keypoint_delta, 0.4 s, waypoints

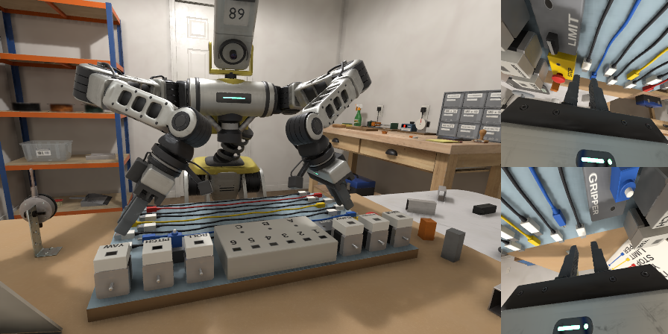R -219 210 438, -54 82 -18, 31 0 -95, 25. L 227 211 586, 55 82 18, -32 0 95, 19. Base. Camera 285, 1 22 97, 100 -3 0

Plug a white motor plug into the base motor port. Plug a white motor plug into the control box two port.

R494531498516510506516510506 L501535500499501498499501498 B500500500
